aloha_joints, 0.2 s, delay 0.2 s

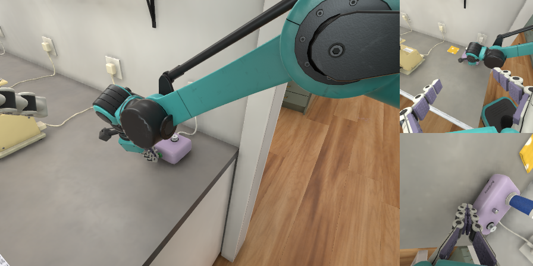R joints -46 76 126 -25 86 162, 611 270 772, 35 -24 -91, 83 -37 41, 0. L joints 67 8 135 55 92 105, 367 441 1084, 73 -35 -58, -26 -94 24, 116. Torso joints 166. Camera 75 251 1246, 79 -18 -59, -20 -98 3
[1.173, 0.133, 2.348, 0.952, 1.608, 1.839, 1.00, -0.802, 1.323, 2.206, -0.430, 1.499, 2.827, 0.00, 0.166]

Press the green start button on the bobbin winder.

[1.173, 0.134, 2.348, 0.952, 1.608, 1.839, 1.00, -0.790, 1.322, 2.207, -0.429, 1.494, 2.816, 0.00, 0.166]
